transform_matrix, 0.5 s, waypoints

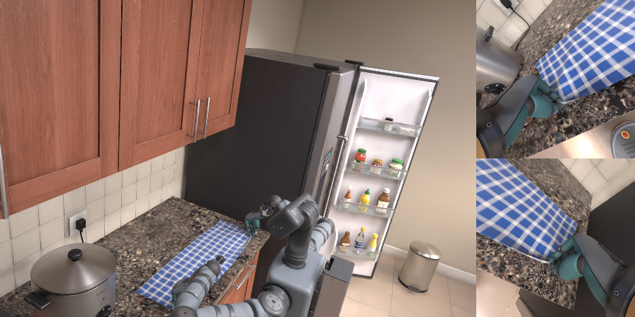R 368 -445 933, -9 0 -100, 100 0 -9, 0, tips 15 38 123, 22 49 125, 4 46 125, -13 47 122, -28 49 109. L 369 131 933, -9 0 -100, -100 0 9, 0, tips 15 -41 125, 22 -53 127, 2 -47 124, -13 -47 122, -28 -49 110. Camera -118 1004 1886, 37 -86 -35, -89 -43 14
right matrix: 0.003 0.996 -0.088 0.368 1.000 -0.003 0.001 -0.445 0.001 -0.088 -0.996 0.933; gripper: 0.000; thumb: 0.015 0.038 0.123; index: 0.022 0.049 0.125; middle: 0.004 0.046 0.125; ring: -0.013 0.047 0.122; little: -0.028 0.049 0.109
left matrix: 0.002 -0.996 -0.085 0.369 -1.000 -0.002 0.000 0.131 -0.001 0.085 -0.996 0.933; gripper: 0.000; thumb: 0.015 -0.041 0.125; index: 0.022 -0.053 0.127; middle: 0.002 -0.047 0.124; ring: -0.013 -0.047 0.122; little: -0.028 -0.049 0.110

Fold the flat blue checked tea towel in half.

right matrix: 0.003 0.996 -0.088 0.363 1.000 -0.003 0.001 -0.445 0.000 -0.088 -0.996 0.933; gripper: 0.063; thumb: 0.015 0.005 0.123; index: 0.020 0.083 0.125; middle: 0.004 0.085 0.125; ring: -0.013 0.085 0.123; little: -0.028 0.086 0.109
left matrix: 0.002 -0.996 -0.085 0.364 -1.000 -0.002 0.000 0.131 -0.001 0.085 -0.996 0.934; gripper: 0.063; thumb: 0.015 -0.004 0.124; index: 0.020 -0.083 0.126; middle: 0.005 -0.085 0.126; ring: -0.013 -0.082 0.123; little: -0.029 -0.087 0.110
